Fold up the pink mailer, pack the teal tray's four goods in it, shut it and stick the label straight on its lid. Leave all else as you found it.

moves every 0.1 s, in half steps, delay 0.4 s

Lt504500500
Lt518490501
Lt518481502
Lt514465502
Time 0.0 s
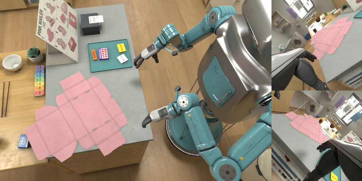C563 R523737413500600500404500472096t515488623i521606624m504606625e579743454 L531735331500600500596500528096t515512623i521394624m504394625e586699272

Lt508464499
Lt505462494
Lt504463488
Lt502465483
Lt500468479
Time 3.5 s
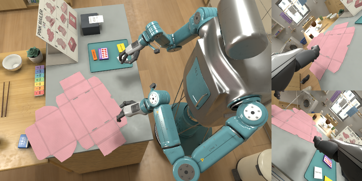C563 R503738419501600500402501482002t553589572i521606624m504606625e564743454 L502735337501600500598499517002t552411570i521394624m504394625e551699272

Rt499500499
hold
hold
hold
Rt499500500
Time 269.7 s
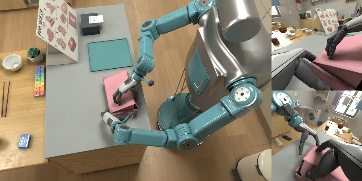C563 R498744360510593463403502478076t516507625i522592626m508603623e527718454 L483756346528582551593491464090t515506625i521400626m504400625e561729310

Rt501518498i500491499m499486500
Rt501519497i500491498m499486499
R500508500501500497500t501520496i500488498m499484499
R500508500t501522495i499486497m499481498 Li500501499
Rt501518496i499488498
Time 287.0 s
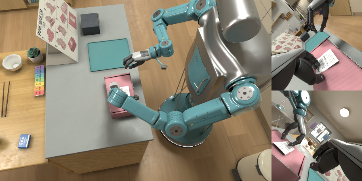C563 R497735410445583490419445481014t515532624i521561625m504561625e545730488 L482749370499600499531499405029t515475624i521430626m504431625e550720321

Li500501500
hold
Li500502500
hold
Lm499496502
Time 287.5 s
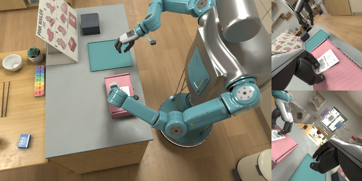C563 R490729428474596494406474478014t515532624i521561625m504561625e544713504 L482749370499600499531499405028t515475624i521430625m504432625e550720321

R497504499 Li500502500
hold
Li500503500
hold
Li501503500
L503516497492500497500
L503508503483500492500
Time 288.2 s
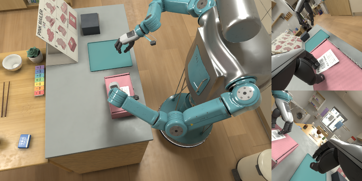C563 R490729428474596494406473478014t515532624i521561625m504561625e544713504 L482749370500600499531499405028t515475624i521431626m504432625e550720322

R499500498 L510504508478500490500
L525506511i500502499
L535508508m501496502
L536508506i500499500
L534508507i500498500
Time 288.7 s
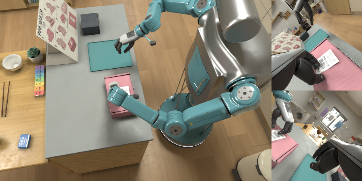C563 R490730428474596494406474478014t515532624i521561625m504561625e544713504 L482749370500600497531497405028t515475624i521431626m504432625e549718323

L534510507m501497501e513512481
L536510506i500498500e513508474
L537510505
L531510506
L519508502
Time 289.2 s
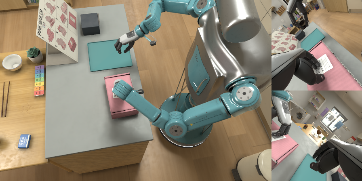C563 R490729428474596494406474478014t515532624i521561625m504561625e544713503 L490749373502599489531489405027t515475624i521433625m504431626e551721322

hold
hold
Rt500498500i500503500m500503500 L512474477499498498500t500502500i500498500m500494501
Rt500492500i500508500m500508500 L522442452499492498500t500508500i499491501m500488501
Rt500487500i500513500m500514500 L531436429503478503500t500513500i500487500m500487499
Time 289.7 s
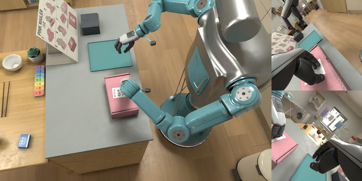C563 R490729428474596494406474478014t515532624i521561625m504561625e544713503 L497749374502599489531489405028t515475624i521432625m504432625e554724317

Rt500483500i500516500m500517500 L542454415509466505500t500514500i500487500m500489499
Rt500484500i500516500m500516500 L549470405509460505500m500495499
Rt500489500 L553478399507460506500
Rt500494500 L554480396507460506500
L554480396509458505500
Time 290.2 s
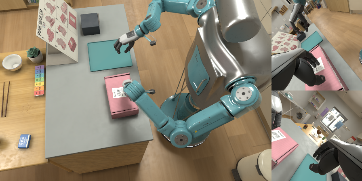C563 R490729428474596494406474478028t515526624i521568625m504568625e544713503 L501740366503599490538490408043t515481624i521424626m504421626e556723310

L552480397510458507500
L552480397508460507500e605496441
L554480396507460506500e607492451
L551482404508462503500e602490462
L532490439505476502500
